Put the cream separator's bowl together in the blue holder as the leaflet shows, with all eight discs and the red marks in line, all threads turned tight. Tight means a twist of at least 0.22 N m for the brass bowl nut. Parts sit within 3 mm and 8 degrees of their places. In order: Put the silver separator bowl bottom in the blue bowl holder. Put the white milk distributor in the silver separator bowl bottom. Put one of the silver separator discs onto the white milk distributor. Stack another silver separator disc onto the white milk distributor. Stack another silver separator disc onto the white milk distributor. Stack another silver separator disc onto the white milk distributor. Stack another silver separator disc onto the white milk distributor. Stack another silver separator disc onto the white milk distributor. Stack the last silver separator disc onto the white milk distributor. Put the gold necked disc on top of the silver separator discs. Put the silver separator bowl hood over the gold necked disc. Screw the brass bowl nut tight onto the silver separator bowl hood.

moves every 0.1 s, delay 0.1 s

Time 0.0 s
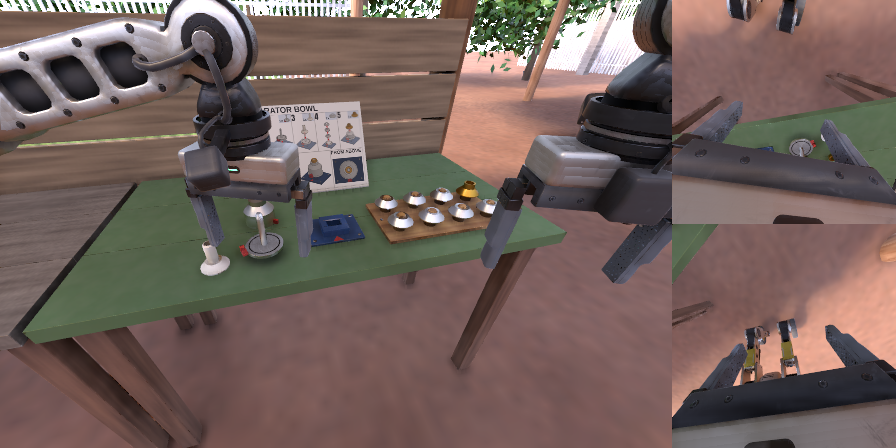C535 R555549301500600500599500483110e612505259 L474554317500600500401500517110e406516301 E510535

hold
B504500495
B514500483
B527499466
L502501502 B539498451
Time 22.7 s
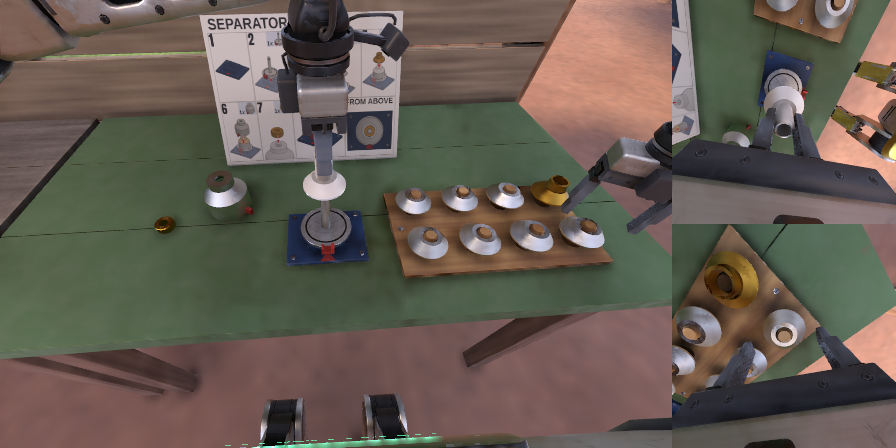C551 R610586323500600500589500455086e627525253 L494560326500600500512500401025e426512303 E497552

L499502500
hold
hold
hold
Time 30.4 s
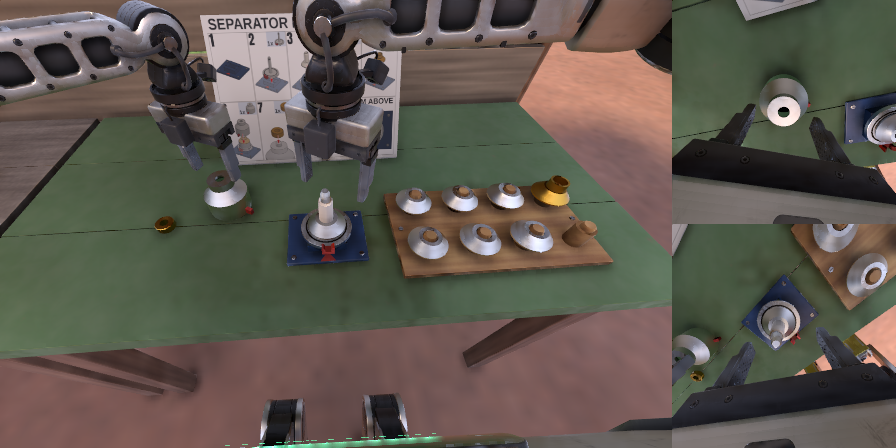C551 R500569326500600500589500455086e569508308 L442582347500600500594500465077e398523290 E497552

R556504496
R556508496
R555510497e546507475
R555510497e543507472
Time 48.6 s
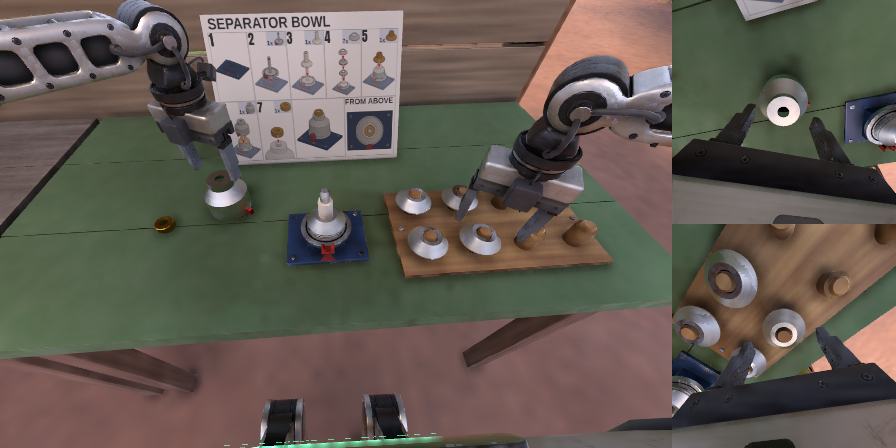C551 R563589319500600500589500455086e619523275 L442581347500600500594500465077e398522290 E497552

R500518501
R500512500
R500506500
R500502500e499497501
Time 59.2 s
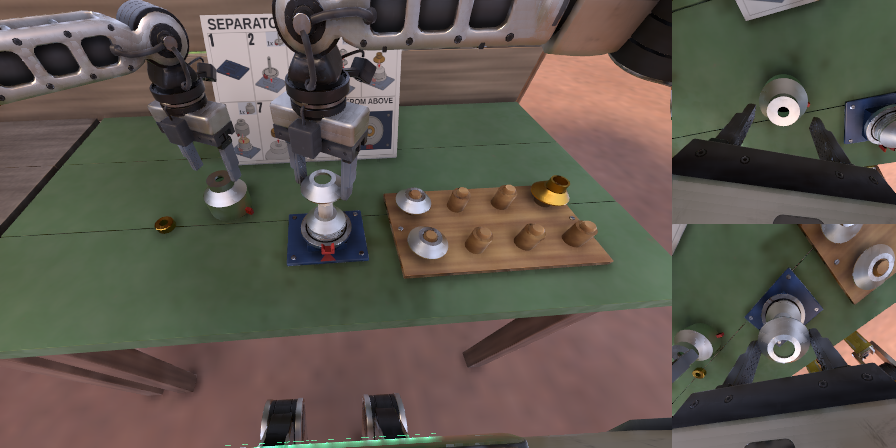C551 R494570325500600500589500455068e564510309 L442581347500600500594500465077e398522290 E497552

hold
hold
R500509502
R500520503
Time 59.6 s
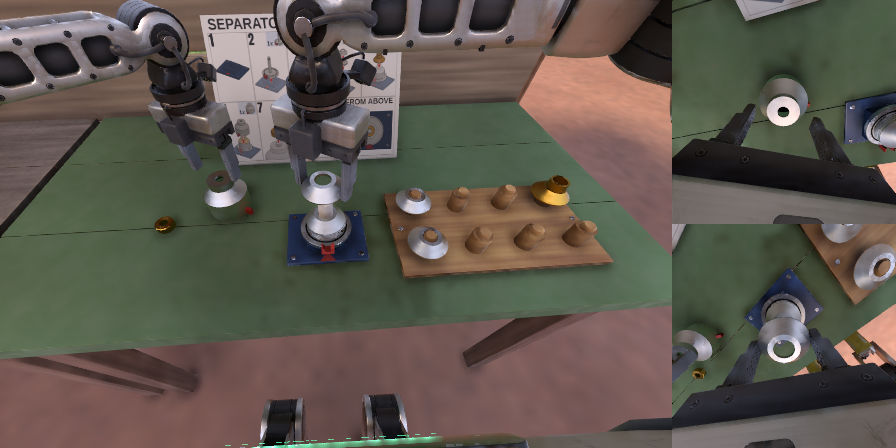C551 R494572326500600500589500455068e564511310 L442581347500600500594500465077e398522290 E497552

R500532502
R500537501
R501532500
R500523500
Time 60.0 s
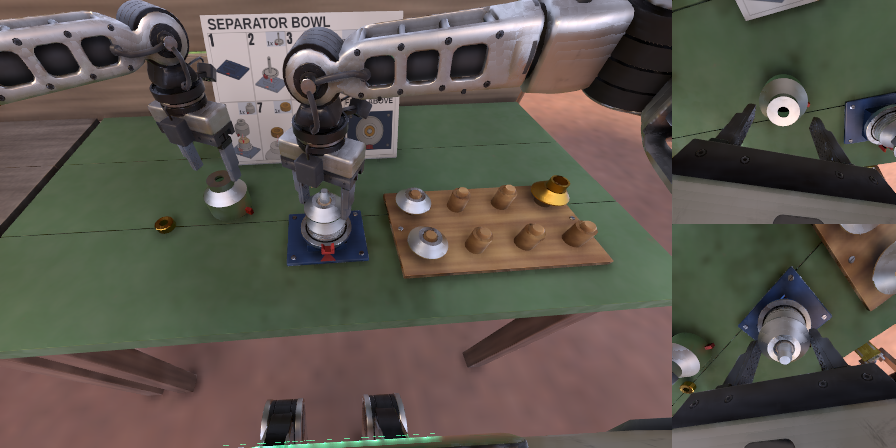C551 R494585326500600499589499455068e563517311 L442581347500600500594500465077e398522290 E497552

R500513500
R500507500500500500514
hold
hold
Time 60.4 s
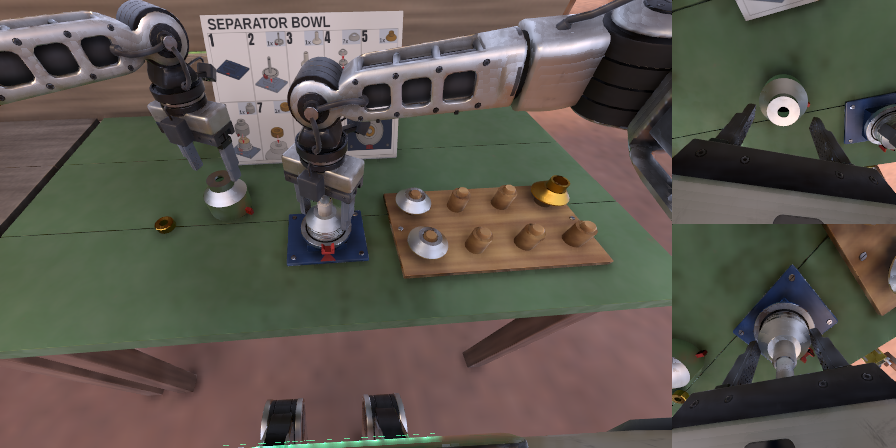C551 R494590326500600500589500455082e563520311 L442581347500600500594500465077e398522290 E497552

hold
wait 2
R500488500
R500475500e501484498
R501460500
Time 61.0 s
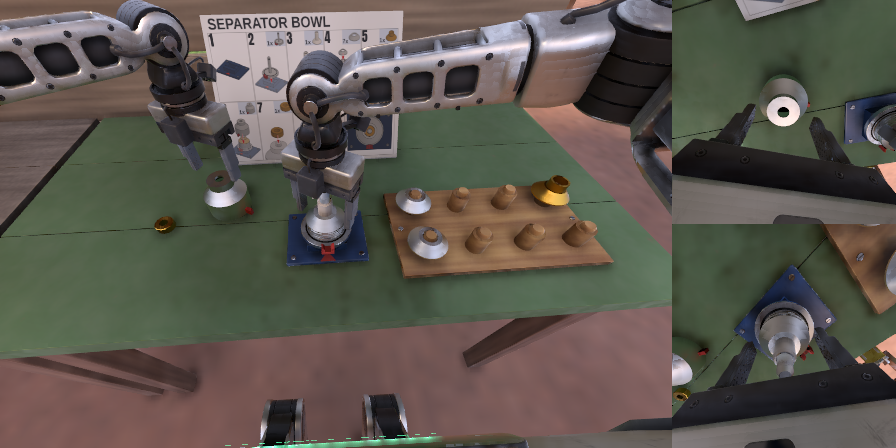C551 R494587326500600500589500455082e563520311 L442581347500600500594500465077e398522290 E497552

R504452499500500500504
R518458496
R534472493
R546493491
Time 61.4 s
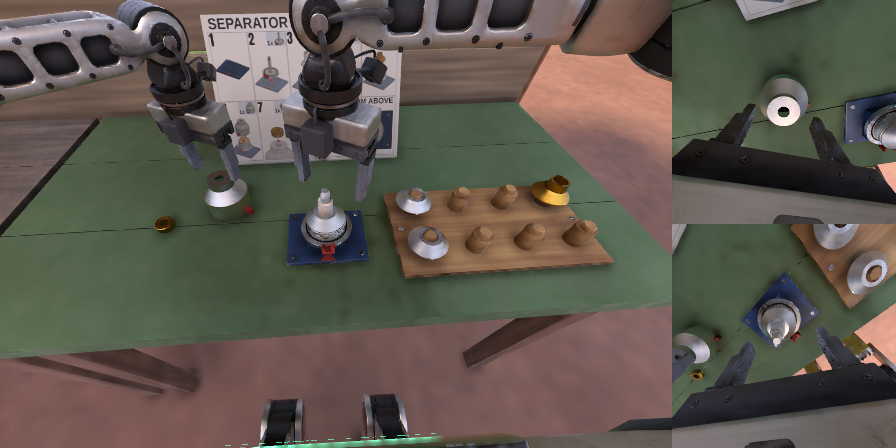C551 R499569325500600500589500455086e567510309 L442581347500600500594500465077e398522290 E497552

R550511490
R551521489e548509482
R550524489e546510479
R550525489
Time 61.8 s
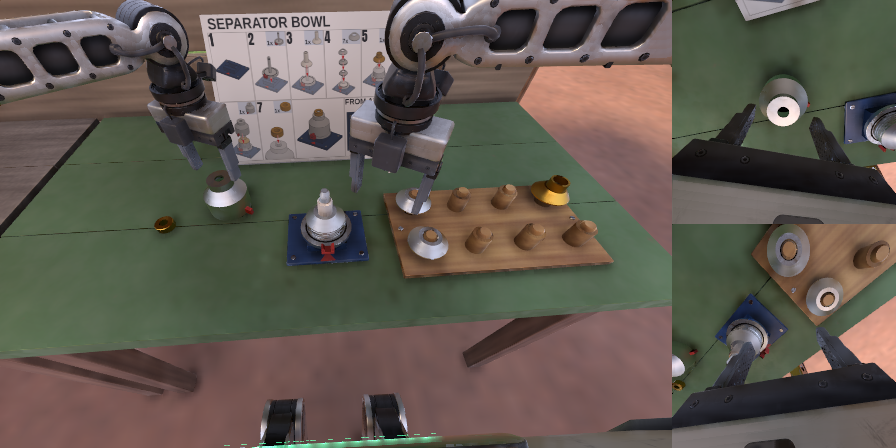C551 R520574321500600500589500455086e587511302 L442581347500600500594500465077e398522290 E497552

R546525490
R535522493
R522518495
R510512498
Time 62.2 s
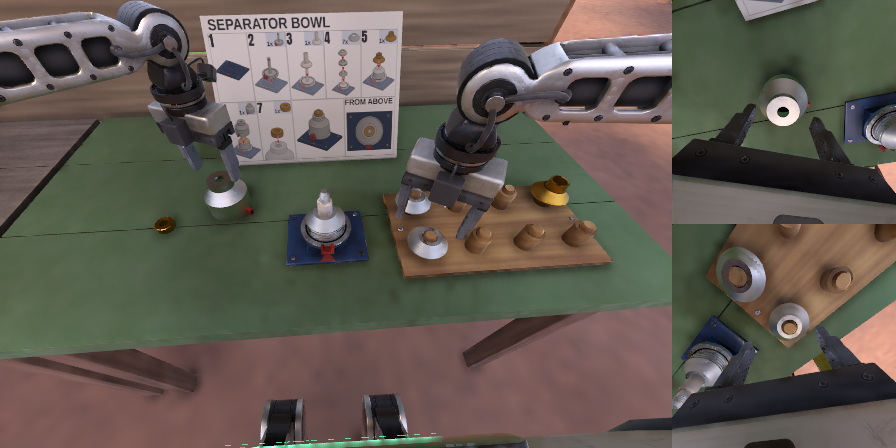C551 R537584317500600500589500455086e603517293 L442582347500600500594500465077e398523290 E497552

R503507500
R500503500
R500502500
R500501500
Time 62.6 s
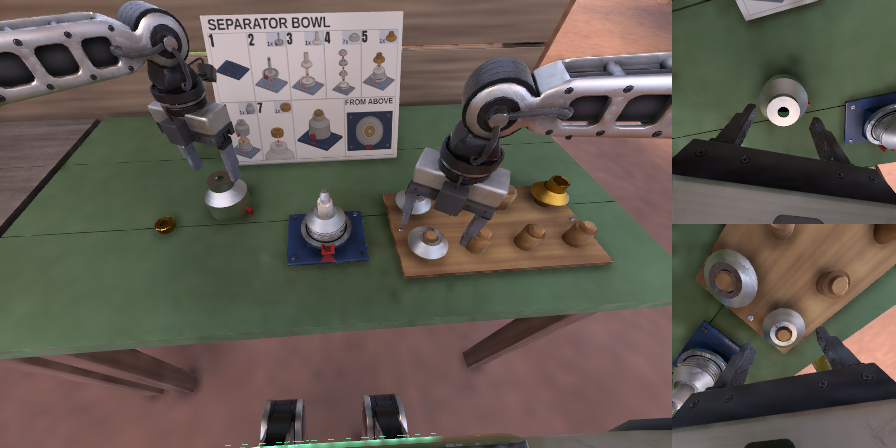C551 R539587317500600500589500455086e605519291 L442582347500600500594500465077e398523290 E497552

hold
hold
R500508501
R500517502
R500521501
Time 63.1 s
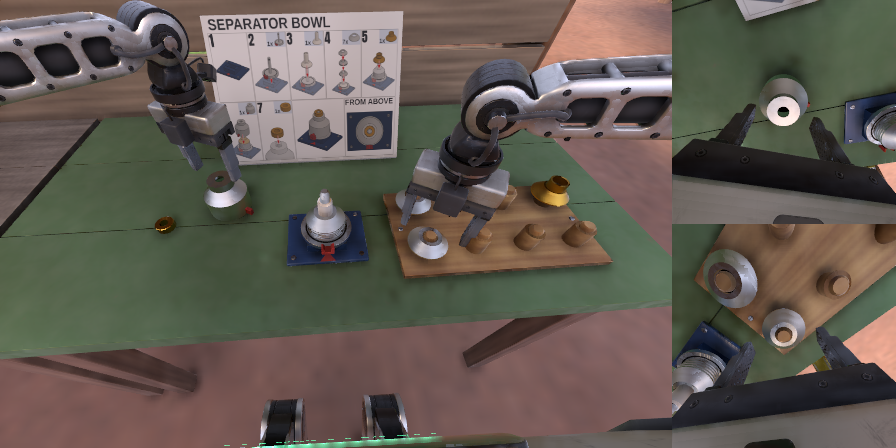C551 R539588317500600500589500455086e605520292 L442582347500600500594500465077e398523290 E497552

R501518500
R500512500
R500506500
R500503500
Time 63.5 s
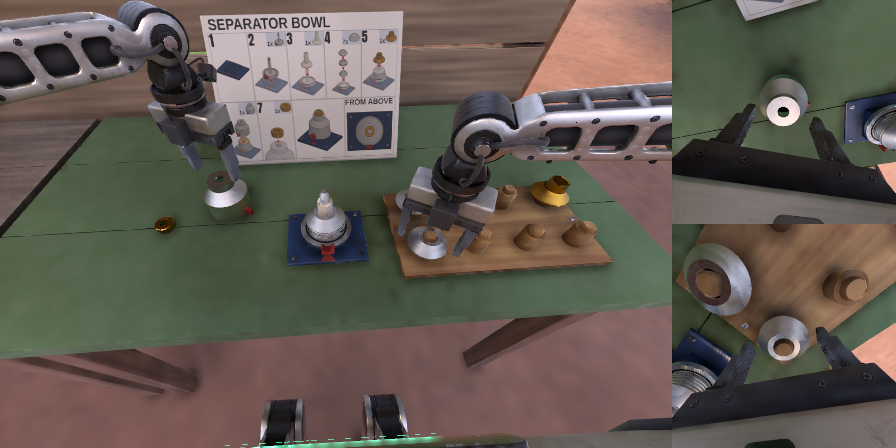C551 R539595317500600500589500455086e605523292 L442582347500600500594500465077e398523290 E497552

hold
hold
R500499500500500500473
hold
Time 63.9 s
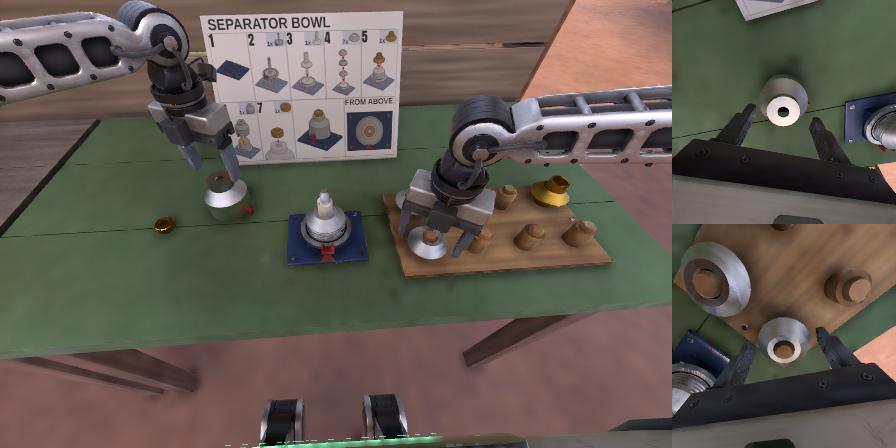C551 R539596317500600500589500455086e605524292 L442582347500600500594500465077e398523290 E497552

hold
hold
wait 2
R499489500
R496477501e499486500
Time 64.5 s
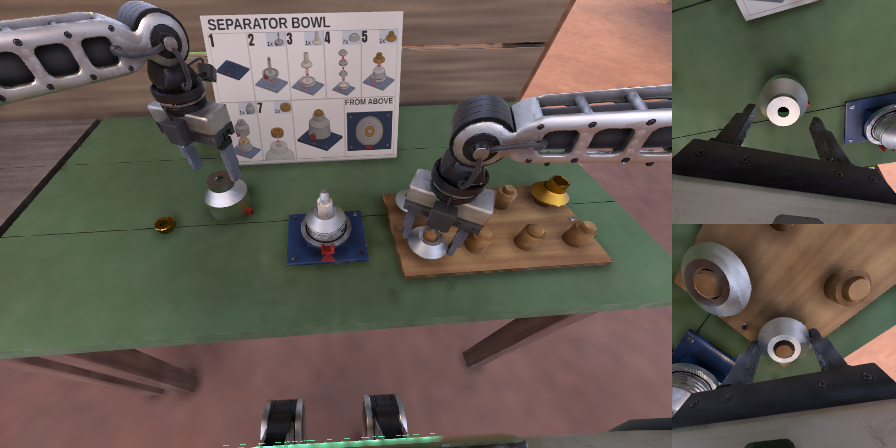C551 R539596317500600500589500455068e605523292 L442582347500600500594500465077e398523290 E497552

R485466503
R471462505
R460464507
R454469508
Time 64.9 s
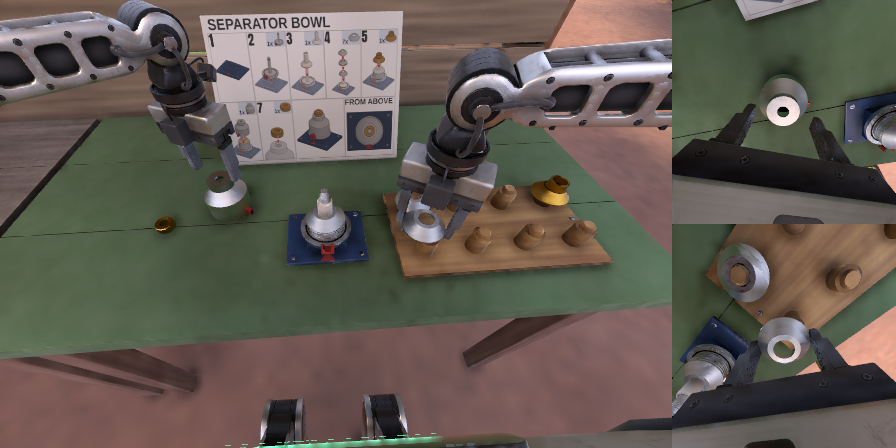C551 R531581319500600500589500455068e596515298 L442582347500600500594500465077e398522290 E497552

R451473509
R450476509e456484518
R449483510
R449492510
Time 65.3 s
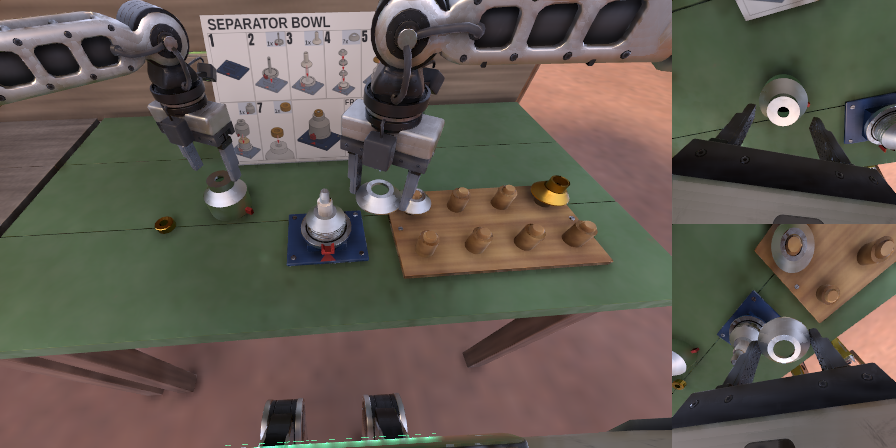C551 R510570323501600499589499455068e576509306 L442581347500600500594500465077e398522290 E497552

R459500508
R473505505
R487506502
R496505501
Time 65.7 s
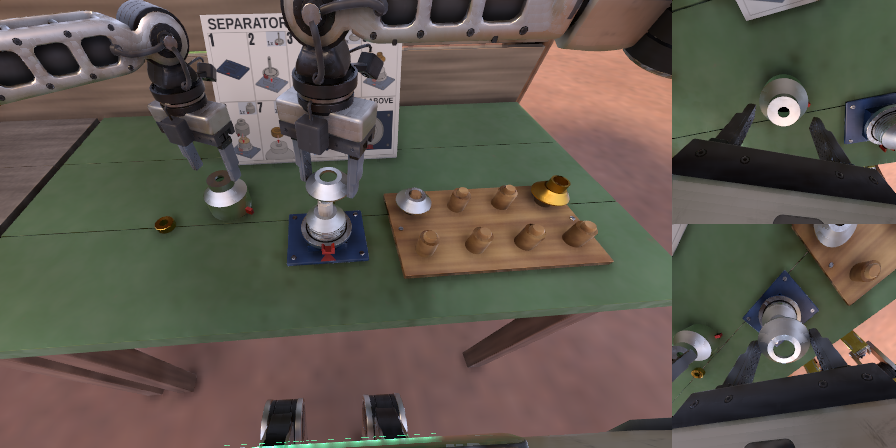C551 R495569325501600499589499455068e565510309 L442581347500600500594500465077e398522290 E497552

R500504501
hold
hold
hold
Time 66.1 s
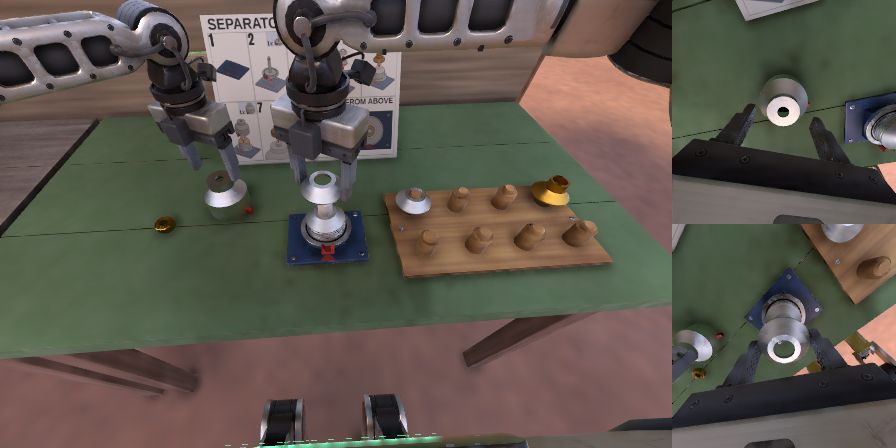C551 R494571326500600500589500455068e564510309 L442581347500600500594500465077e398522290 E497552

R501509501
R501519502
R501529502
R500534501
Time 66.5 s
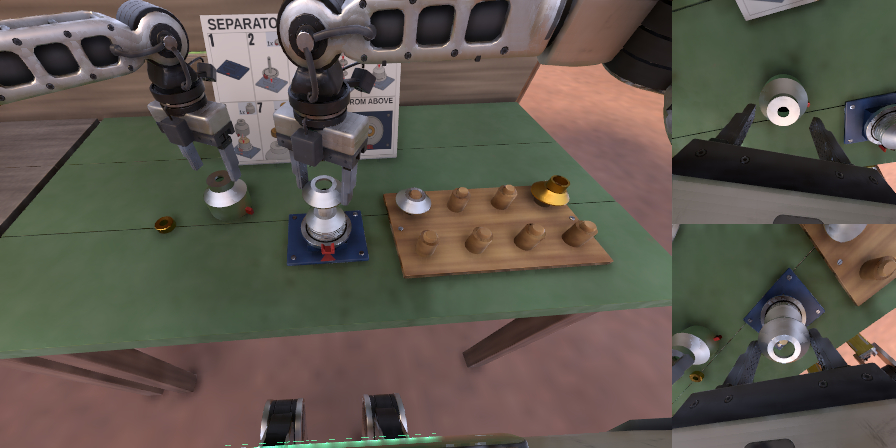C551 R494576326500600500589500455068e564514310 L442581347500600500594500465077e398522290 E497552

R500531500
R500522500
R500512500
R500506500501500500514
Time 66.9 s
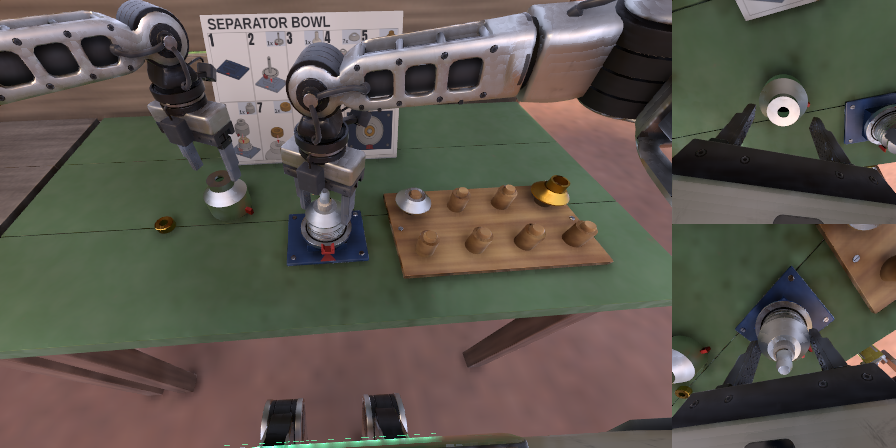C551 R494588326500600499589500455068e563520311 L442581347500600500594500465077e398522290 E497552

hold
R500500500500500500500
R500500500
hold
hold
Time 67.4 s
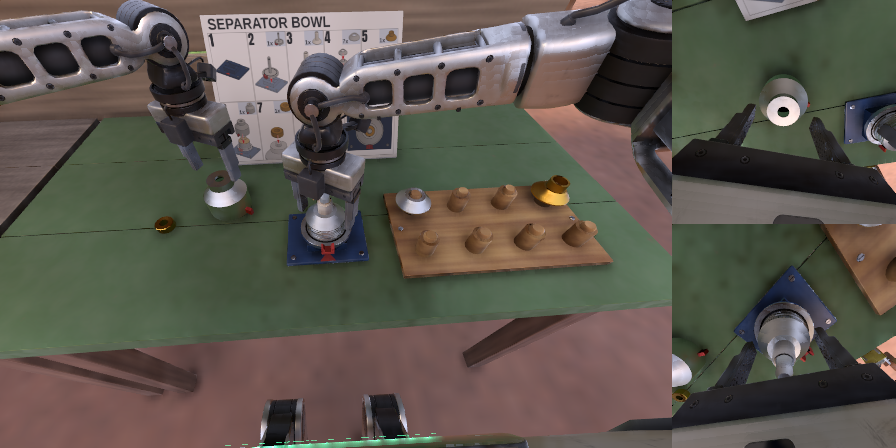C551 R494589326500600500589500455082e563520311 L442581347500600500594500465077e398522290 E497552

R500489500
R501476500
R501461500
R504455501500500500504e505475495
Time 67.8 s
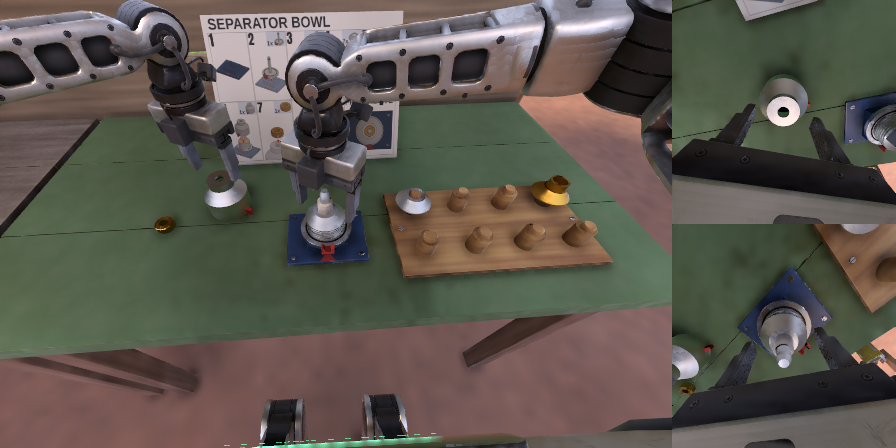C551 R494579326500600500589500455082e564515310 L442581347500600500594500465077e398522290 E497552

R519463507e517479493
R536478513
R547496517
R549510518
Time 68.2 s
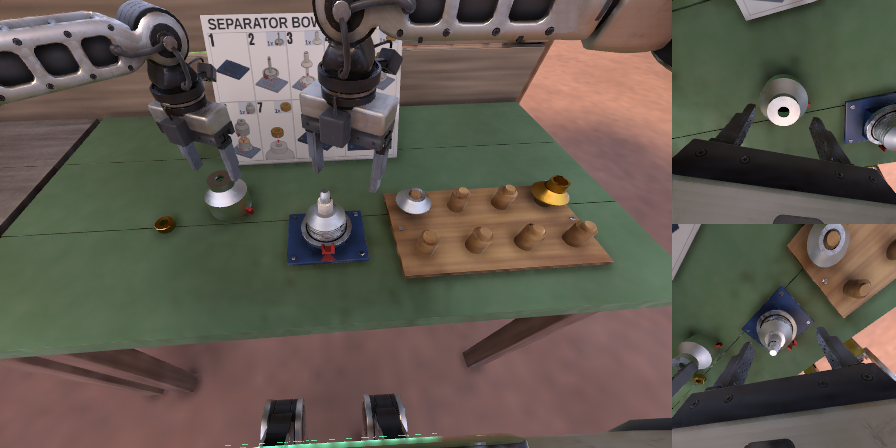C551 R505569330500600501589500455086e571510308 L442581347500600500594500465077e398522290 E497552

R549517517
R549518518
R547521517
R543524516
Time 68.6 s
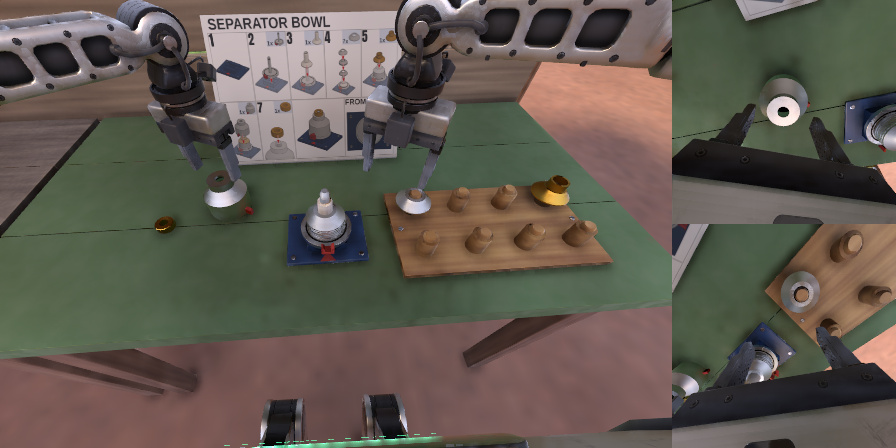C551 R526576338500600500589500455086e587514303 L442581347500600500594500465077e398522290 E497552

R530524511
R516520506e506505497
R506513502e502502499
R502507501
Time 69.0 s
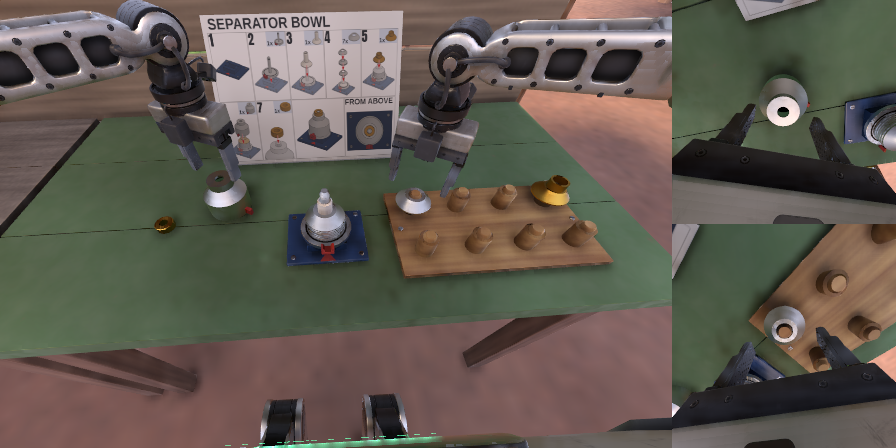C551 R537585342500600500589500455086e594519300 L442581347500600500594500465077e398522290 E497552

R500504500
hold
hold
hold
R500509500
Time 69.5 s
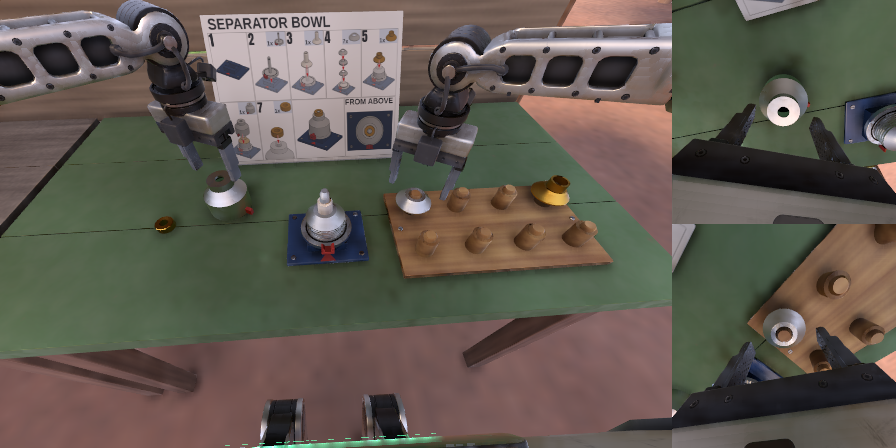C551 R537586342500600500589500455086e594520300 L442581347500600500594500465077e398522290 E497552

R500518501
R501521501
R501518500
R500512500
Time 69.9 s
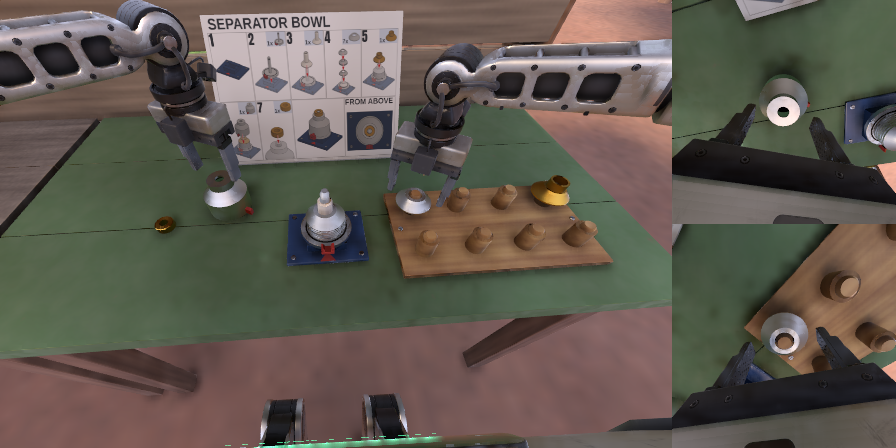C551 R537592342500600500589500455086e594522300 L442581347500600500594500465077e398522290 E497552

R500506500
hold
hold
R500500500500500500473
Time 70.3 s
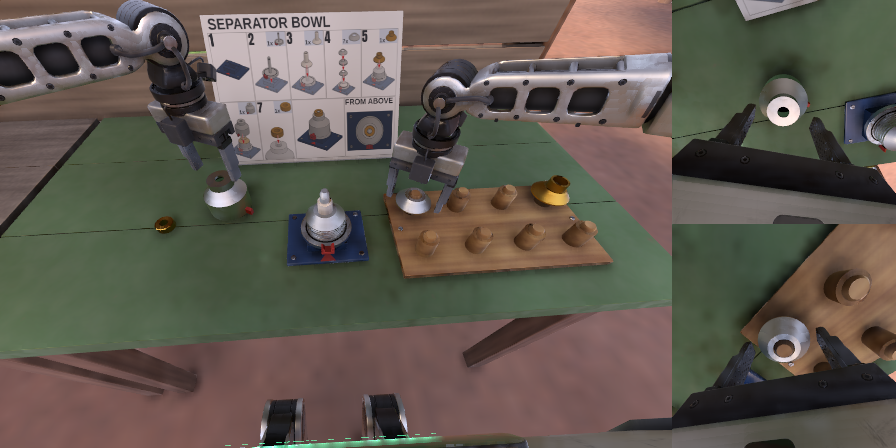C551 R537596342500600500589500455086e594524301 L442581347500600500594500465077e398522290 E497552

hold
hold
hold
hold
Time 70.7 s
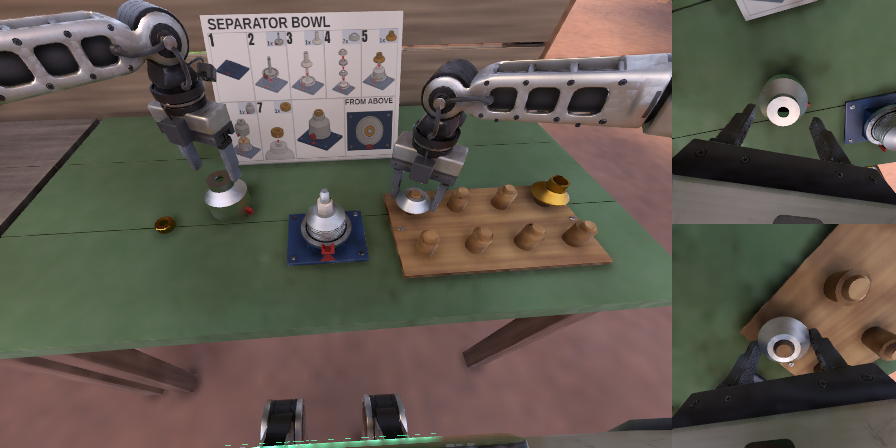C551 R537596342500600500589500455068e594524301 L442581347500600500594500465077e398522290 E497552

hold
R499489500
R496476499
R485465494
R473462489
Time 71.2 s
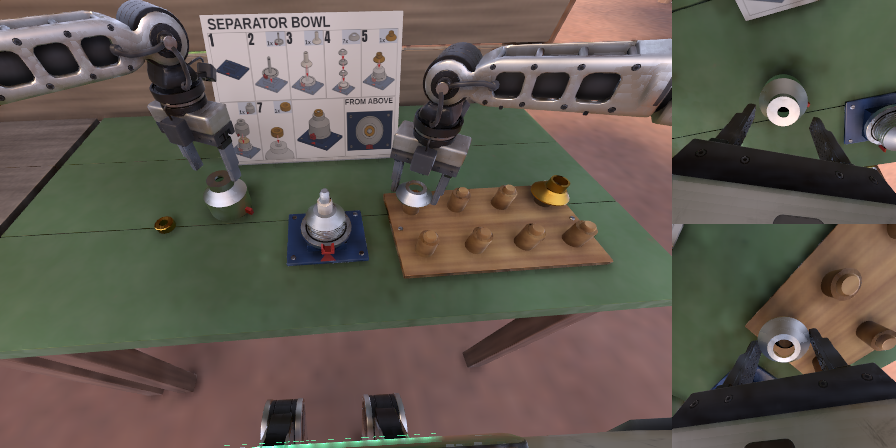C551 R534587341500600500589500455068e593520301 L442581347500600500594500465077e398522290 E497552

R462464486
R456469484e473481511
R453473483e469482511
R453476482e467485510
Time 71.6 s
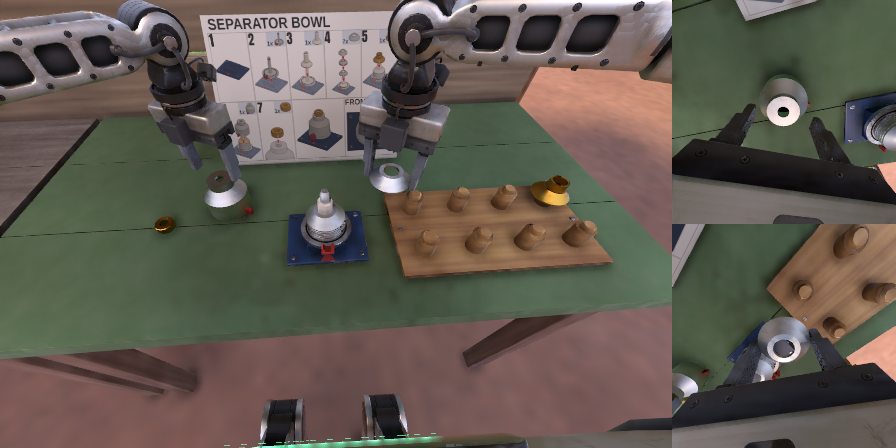C551 R517573334500600500589500455068e582513305 L442582347500600500594500465077e398522290 E497552

R451483481e463489510
R452491482e462493509
R461500485e468498507
R474505490
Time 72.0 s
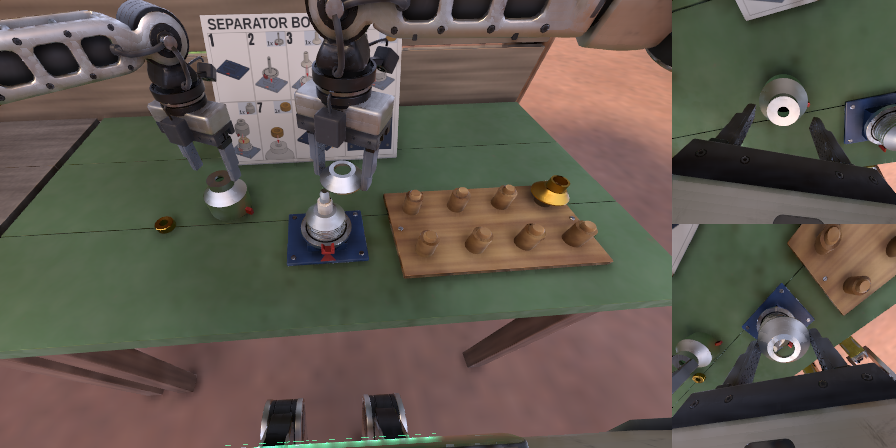C551 R499568327501600500589499455068e570509308 L442581347500600500594500465077e398522290 E497552

R487506495
R496505499
R500503500
R501502500
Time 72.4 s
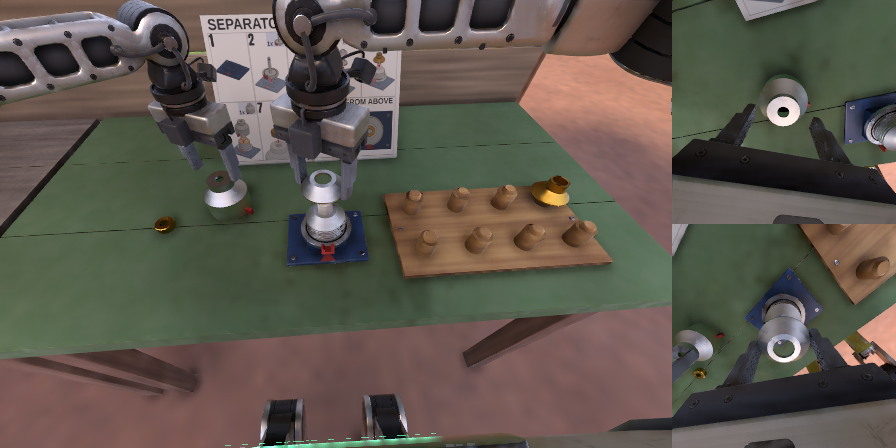C551 R494571325500600500589500455068e564510309 L442582347500600500594500465077e398522290 E497552

hold
hold
hold
R500508501
R500517502
